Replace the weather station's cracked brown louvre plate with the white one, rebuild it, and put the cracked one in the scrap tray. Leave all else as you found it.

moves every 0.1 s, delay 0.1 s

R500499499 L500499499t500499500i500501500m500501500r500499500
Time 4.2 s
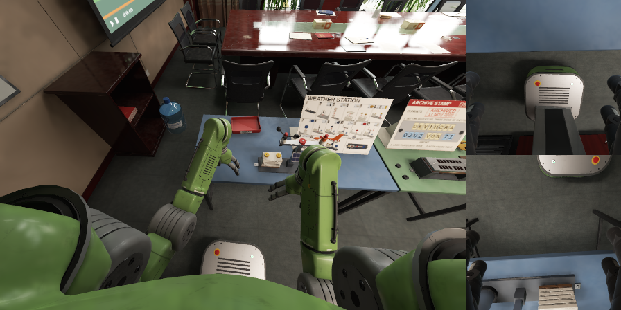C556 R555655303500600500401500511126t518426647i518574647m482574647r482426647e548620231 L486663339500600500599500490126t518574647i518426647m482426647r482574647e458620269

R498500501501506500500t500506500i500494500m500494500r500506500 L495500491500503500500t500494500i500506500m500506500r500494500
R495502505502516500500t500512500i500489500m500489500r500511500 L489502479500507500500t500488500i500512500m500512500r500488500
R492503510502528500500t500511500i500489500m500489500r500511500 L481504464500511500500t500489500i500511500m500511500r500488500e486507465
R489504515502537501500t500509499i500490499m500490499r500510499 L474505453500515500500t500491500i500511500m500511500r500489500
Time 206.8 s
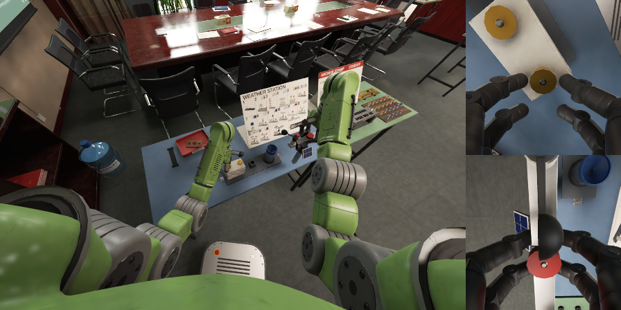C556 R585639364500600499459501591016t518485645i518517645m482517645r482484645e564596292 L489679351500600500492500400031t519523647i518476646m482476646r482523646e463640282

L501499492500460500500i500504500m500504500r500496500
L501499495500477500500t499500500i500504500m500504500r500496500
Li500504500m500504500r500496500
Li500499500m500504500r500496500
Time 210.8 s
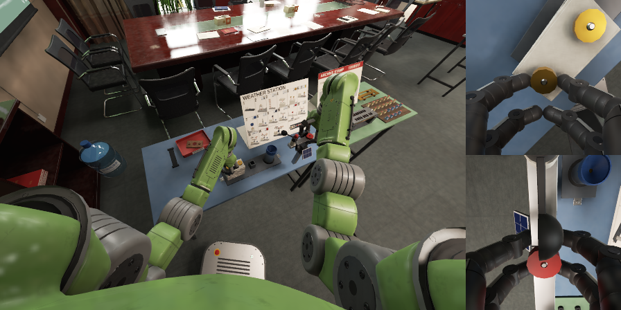C556 R585640364500600499459501591016t518485645i518517645m482517645r482484645e564598292 L491680346500600500590500456026t518521647i518479647m482492643r482508643e461624275

L509500498500444500500t500501500i500498500m500489503r500512503
L509499500500439500500m500491503r500509503
L508499502500438500500r500505501
L507499504500438500500m500497501
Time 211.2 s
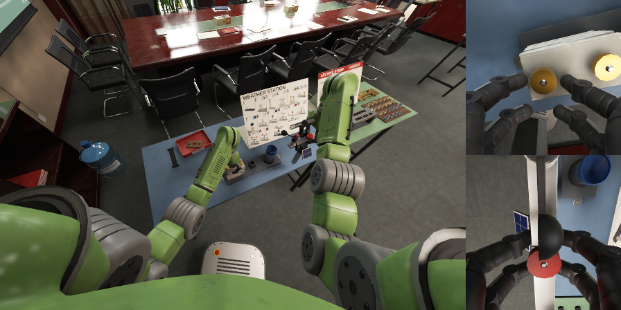C556 R585640364500600499459501591016t518485645i518517645m482517645r482484645e564598292 L495680346500600500596500529032t518524647i518476647m482480646r482520646e463627276

L506500506500438500500m500498500r500502500
L505499507501438500500
L503499508501438500500
L500499509500439500500
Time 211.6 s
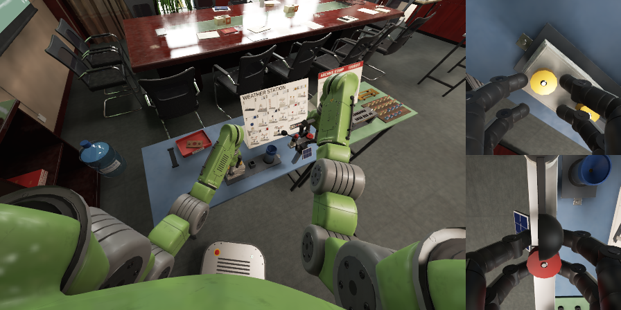C556 R585640364500600499459501591016t518485645i518517645m482517645r482484645e564598292 L498680349500600500537500593032t518524647i518476647m482477647r482521646e465630280

L498500509500438499500r500504501
L495500509500438500500
L493499507500438500500
L492499506500439500500
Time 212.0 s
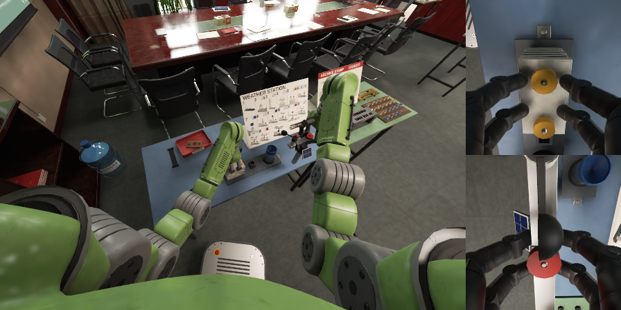C556 R585640364500600499459501591016t518485645i518517645m482517645r482484645e564598292 L497680353500600500451500587032t518524647i518476647m482477646r482523646e466633283

L491499503500439500500
L490498503501438500500
L490501502500438500500
L490500500500438500500
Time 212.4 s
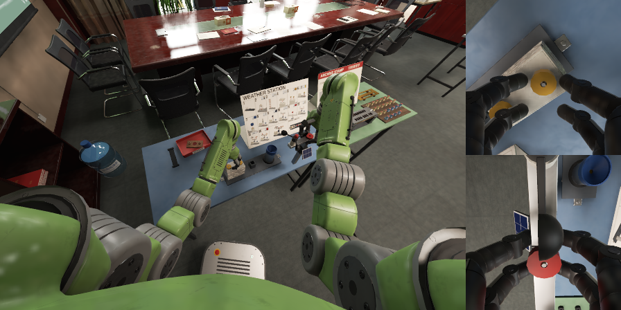C556 R585640364500600500459501591016t518485645i518517645m482517645r482484645e564598293 L494680355500600500401500517031t518524647i518476647m482476646r482524646e466635286

L490500495500438500500
L490499492500438500500
L491499490500438500500
L494499490500439500500
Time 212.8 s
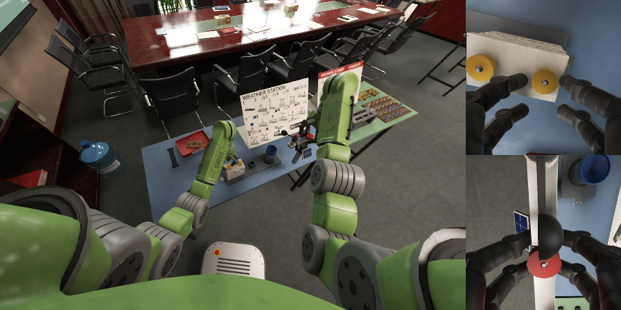C556 R584640364500600499459501591016t518485645i518517645m482517645r482484645e564597292 L490680354500600500426500433031t518524647i518476647m482476646r482524646e463638283

L496499490500439500500
L499499490500438500500
L500499490500439500500t500496499i500503500m500502500r500498500
L501499491500448500500t500494499i500505500m500505500r500495500
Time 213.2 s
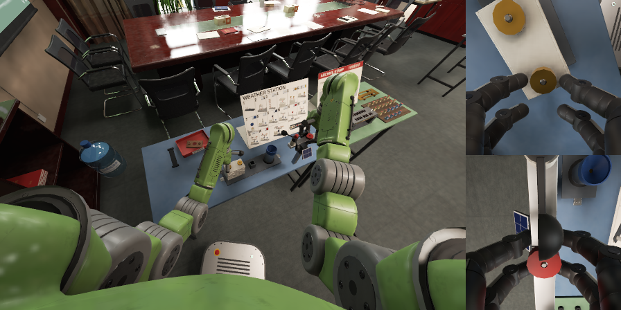C556 R585640364500600499459501591016t518485645i518517645m482517645r482484645e564598292 L489680350500600500505500400031t518524647i518476647m482476646r482524646e463642281

L502499493500460500500t500494500i500505500
L501499495500477500500t500498500i500505500m500505500r500495500
Lt500501500i500505500m500505500r500495500
Lt500496498i500505498m500503499r500497499
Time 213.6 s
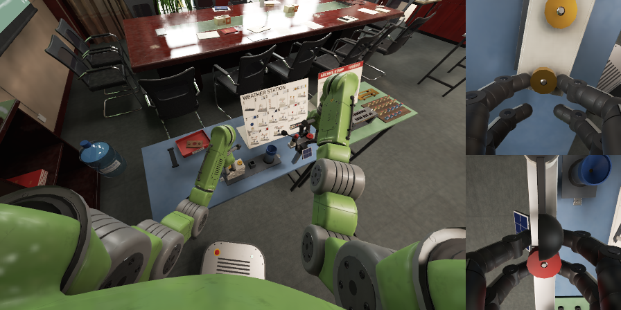C556 R585640364500600499459501591016t518485645i518517645m482517645r482484645e564598292 L490680348500600500560501420023t518519647i518480647m482481646r482519646e463643280

Lt500489496i500513495m500511496r500489496
Lt500484494i500521491m500518492r500482492
Lt500483494i500523490m500518492r500482492
L499499500500505499500t500483494i500524490
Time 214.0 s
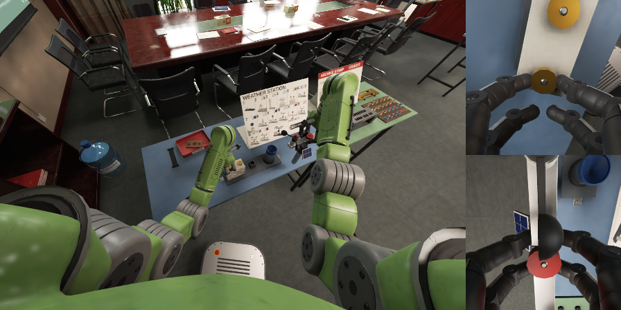C556 R585640364500600499459501591016t518485645i518517645m482517645r482484645e564598292 L490680347500600500561500420020t518518646i518482646m482492643r482508643e463643279

L498499502500518499500
L497499504500533500500
L497499507500548500500t500483493
L498499508500557500500
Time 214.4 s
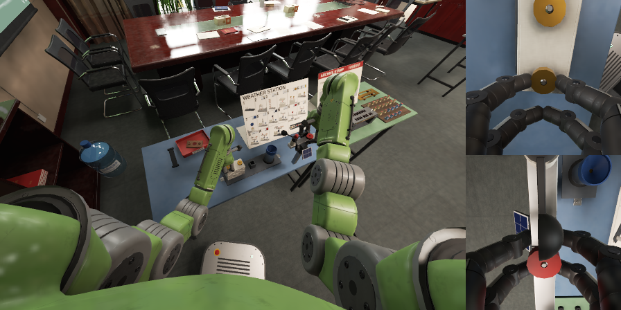C556 R585640364500600499459501591016t518485645i518517645m482517645r482484645e564598292 L489680349500600500539500408019t518517647i518482646m482494642r482506642e463643280

L500499509500561500500
L503499509500562500500
L505499508500562499500
L506499506501562499500
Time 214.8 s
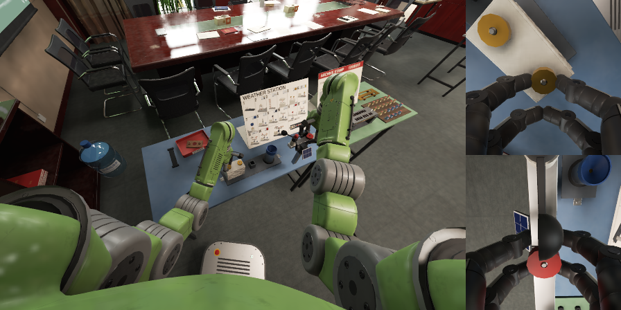C556 R585640364500600499459501591016t518485645i518517645m482517645r482484645e564598292 L489680353500600499456499410019t518517647i518482646m482494642r482506642e463640283

L508499504501562499500
L509499502501561500500
L510499500500561500500
L510499498500562500500
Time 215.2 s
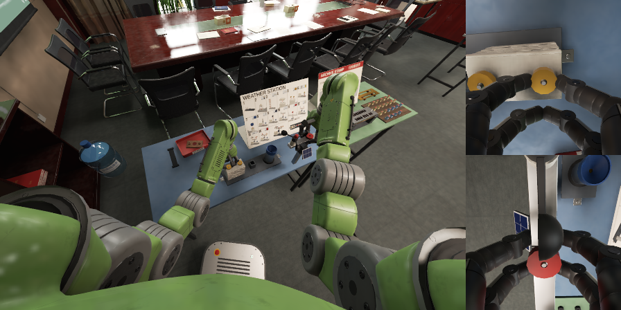C556 R585640364500600499459501591016t518485645i518517645m482517645r482484645e564598292 L492680355500600500402500478019t518517647i518482646m482494642r482506642e465637285

L509499496500562499500
L508499494500561499500
L507499492501561500500
L505499490501562500500
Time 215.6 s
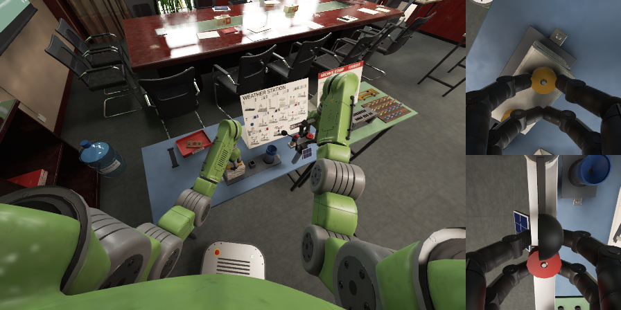C556 R585640364500600499459501591016t518485645i518517645m482517645r482484645e564598292 L496680354500600499422501562019t518517647i518482646m482494642r482506642e466634285

L503499489500562499500
L501499489500561499500
L499499489500562500500
L496499489500562500500
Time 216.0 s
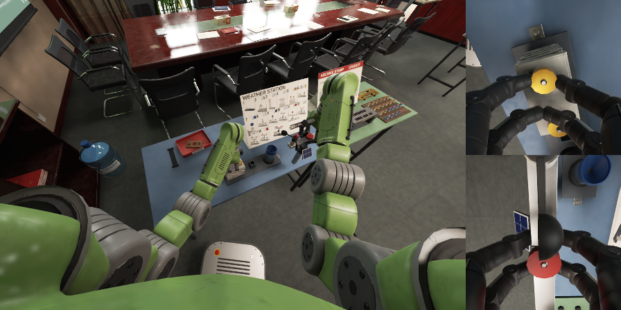C556 R585640364500600499459501591016t518485645i518517645m482517645r482484645e564597292 L498680350501600500499500600019t518517647i518482647m482494642r482506642e466633281

L494499490500562500500
L492499491500562500500
L491499493500561500500
L490499495500561500500
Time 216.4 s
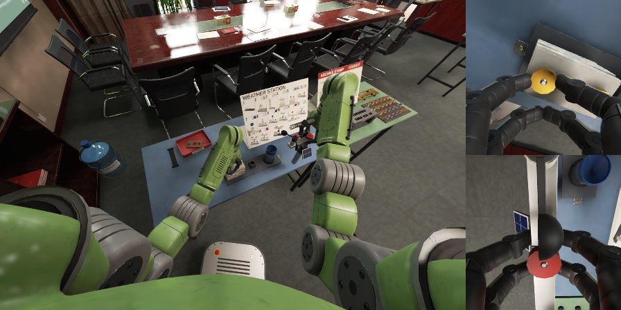C556 R585640364500600499459501591016t518485645i518517645m482517645r482484645e564597292 L496680347500600500578500563019t518517647i518482647m482494642r482506642e464631278

L489499497500562500500
L489499499500559499500t500489496i500516494m500506497r500494497
L491499501500550500500t500497499i500504499m500502499r500498499
L494499501501537500500t500501500i500499500m500499500r500501500
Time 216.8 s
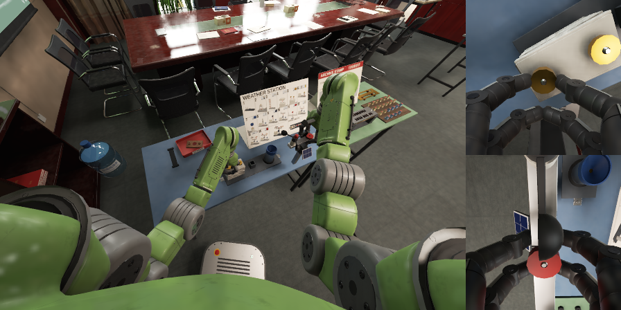C556 R585640364500600499459501591016t518485645i518517645m482517645r482484645e564598292 L492680346500600499598500480019t518517647i518482647m482494642r482506642e462628275

L496499500501520500500t500501500i500499500m500499500r500501500
L499499499500502500500t500502500i500499500m500498500r500502500
L502499498500483500500t500502500i500498500m500498500r500502500
L504500497500467500500t500505500i500495500m500491502r500509502
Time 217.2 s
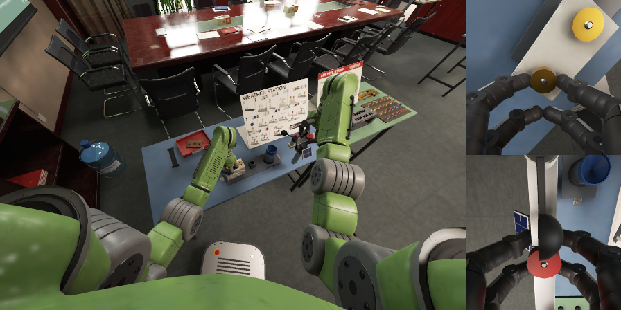C556 R585640364500600499459501591016t518485645i518517645m482517645r482484645e564598292 L491680346500600500587500450024t518520647i518480647m482492642r482508642e461626275

L507500497500452500500t500503500m500489503r500511503
L509499499500442500500i500498499m500489503r500511503
L509499501500439500500m500492502r500508502
L508499503500438500500r500505502
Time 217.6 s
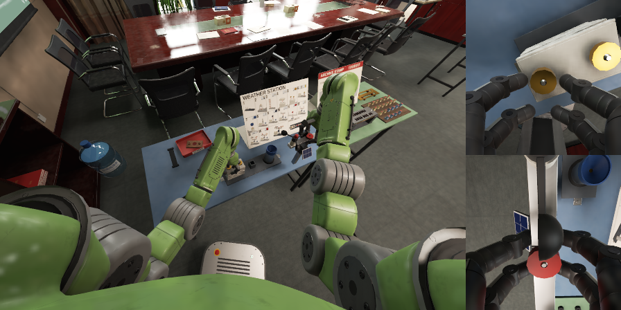C556 R585640364500600499459501591016t518485645i518517645m482517645r482484645e564598292 L494680346500600500599500511032t518523647i518476647m482482645r482518645e463629276

L507499504500438500500m500497501r500503501
L506499506500438500500m500498501
L505499507500438500500
L502499508500439500500r500501500
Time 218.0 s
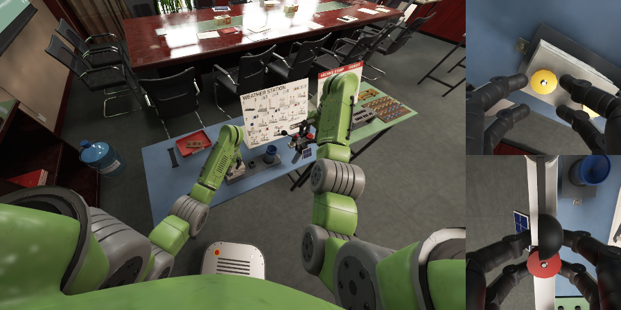C556 R585640364500600499459501591016t518485645i518517645m482517645r482484645e564598292 L497680348500600500553500585031t518523647i518476646m482477646r482523646e465632279

L499500509500439500500
L498500510500438500500r500505501
L495499509500438500500r500502501
L493499507500438500500
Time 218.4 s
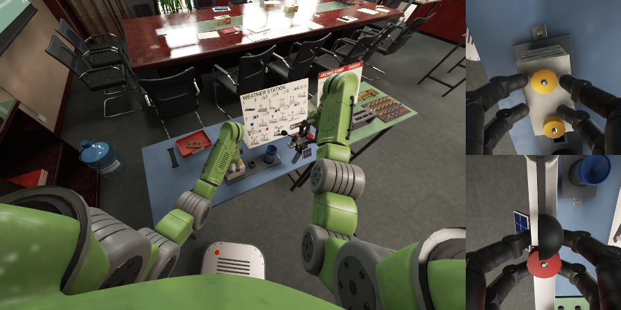C556 R585640364500600499459501591016t518485645i518517645m482517645r482484645e564598292 L498680352500600499468501595031t518523647i518476646m482477647r482523646e466634283

L491499505500438500500
L491499503500438500500r500499500
L490498503501438501500
L490499506501438501500
